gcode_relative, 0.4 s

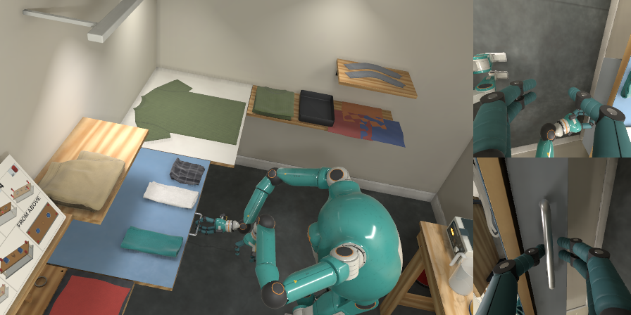R 699 -119 725, 98 2 -21, -21 0 -98, 16, tips 0 -17 145, 12 16 146, -12 17 146. L 446 143 903, 21 0 -98, 98 -1 21, 50, tips 0 34 145, 12 -33 147, -12 -33 147. Base. Camera 514 1233 2351, 3 -77 -64, -98 -15 13

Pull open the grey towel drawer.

T1 G91 G1 X0.0 Y0.0 Z0.0 A0.0 B0.0 C0.0 S7.9
T1 M100 (thumb) 0.0 -1.1 0.3
T1 M100 (index) 0.0 -5.6 0.1
T1 M100 (middle) 0.0 -5.5 0.0
T2 G91 G1 X0.0 Y0.0 Z0.0 A0.0 B0.0 C0.0 S50.0
